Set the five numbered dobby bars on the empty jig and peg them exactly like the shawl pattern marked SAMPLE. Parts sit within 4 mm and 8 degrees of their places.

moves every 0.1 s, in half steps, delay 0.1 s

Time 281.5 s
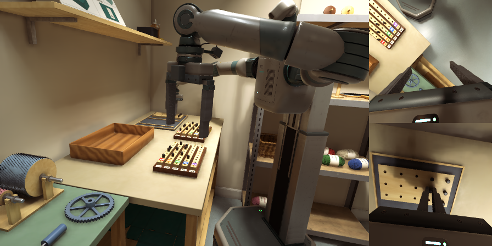C515 R483603702500600500597500477011e561505686 L503541394500600500564500423128e584490371

R502452499
R502426495
R505414487
R507416461
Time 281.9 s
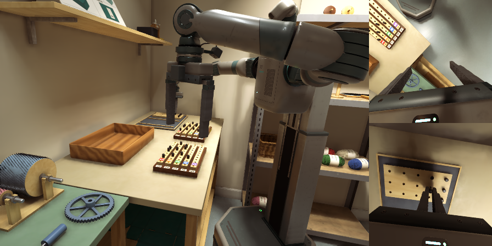C515 R483596701500600500597501477011e563503687 L503541394500600500564500423128e584490371

R510426430e523480511
R514442397e520482510
R517454376e514488506
R521468361e508494503
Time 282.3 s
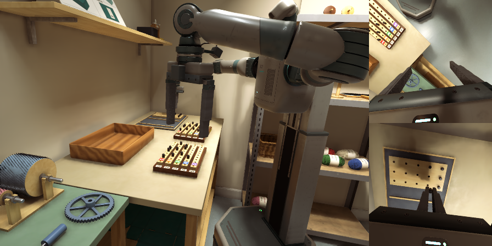C515 R484585690499600501597501477011e568500689 L503541394500600500564500423128e584490371

R523476355e498496501
R524486353e487498495
R521492352e476498492
R521496352e468498489
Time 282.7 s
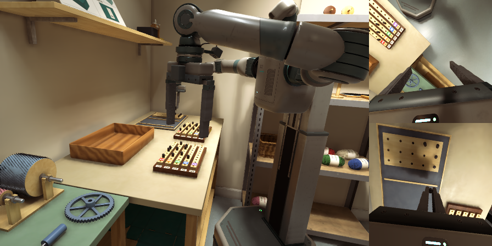C515 R487582668499600501597501477011e569499689 L503541394500600500564500423128e584490371

R521498352e456498484
R523498351e450498480
R523498351e441498475
R524498353e434498470
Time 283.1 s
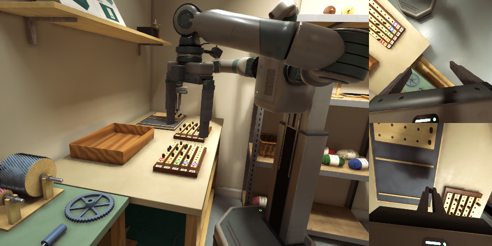C515 R490582644499600501597501477011e564499687 L503541394500600500564500423128e584490371

R522498353e427498464
R522498353e419498457
R522500353e413500449
R522500353e407500443
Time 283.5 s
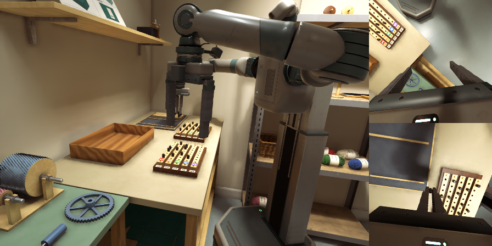C515 R494581621499600501597501477011e553498682 L503541394500600500564500423128e584490371

R522498353e403500434
R522498353e401498426
R522498353
R522498353
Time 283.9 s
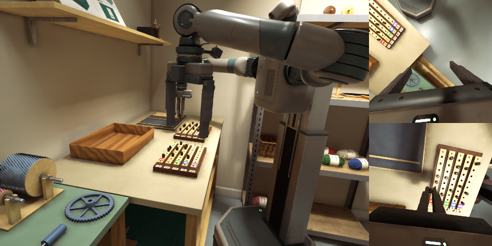C515 R497582598500600501597501477011e539498672 L503541394500600500564500423128e584490371

R522498353
R522498353
R522498353e406506381
R522498353e411502377
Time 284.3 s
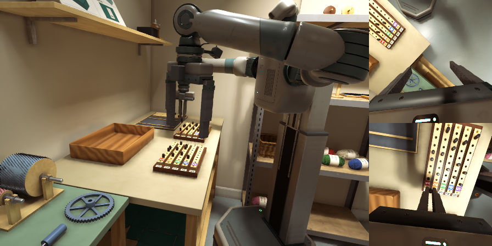C515 R500582574500600501597500477011e523499657 L503541394500600500564500423128e584490371

R522498353
R522500353
R522498353
R522498353
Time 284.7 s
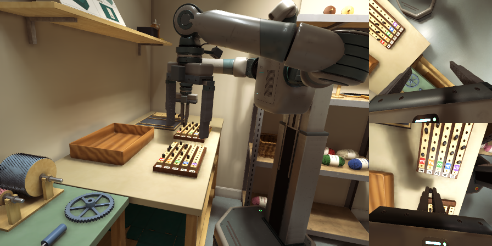C515 R503582551500600501597500477011e509499637 L503541394500600501564500423128e584490371

R522498353e450510353
R522500353e459508353
R523504355e468510353
R522512358e477516358
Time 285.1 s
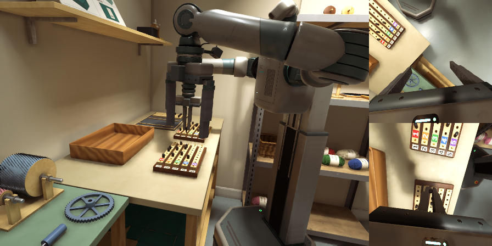C515 R507582527500600501597500477011e501501613 L503541394500600501564500423128e584490371

R521522361e486526358
R521530365e494528360
R518536373e501530370
R516534396
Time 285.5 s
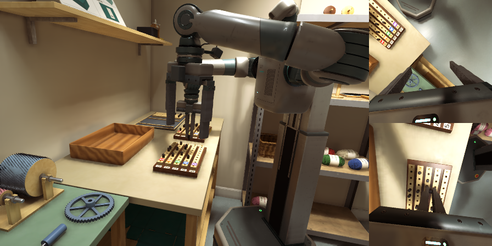C515 R510585505500600501597500477011e498503590 L503541394500600501564500423128e584490371

R512528421
R508516454
R505508478
hold
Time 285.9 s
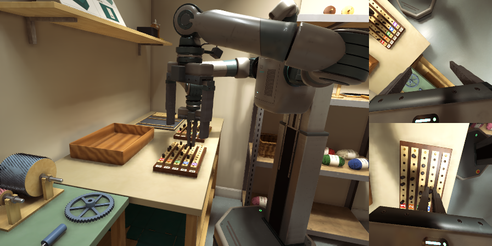C515 R512590492500600501597500477011e499507575 L503541394500600501564500423128e584490371

hold
hold
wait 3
R501498506
hold
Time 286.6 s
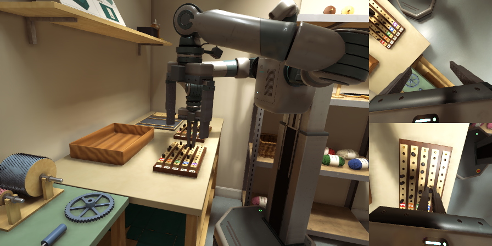C515 R512590491500600500597500477011e499508574 L503541394500600501564500423128e584490371

hold
hold
hold
R502506504
R502516504
